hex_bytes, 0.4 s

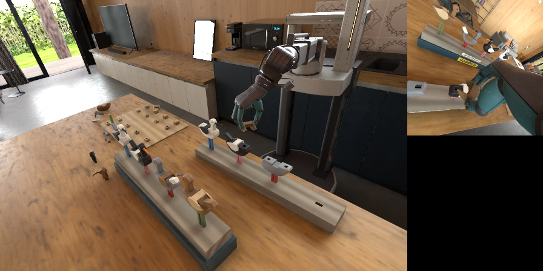R 107 407 676, -5 100 0, -96 -5 -26, 35, tips 15 20 122, 23 71 123, 6 70 123, -8 28 64, -17 31 56. Base. Camera 1541, -6 54 84, 99 11 0

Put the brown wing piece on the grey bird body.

B646E28AA77081F460C7B800800800800800800800800800800800800800800800800800800
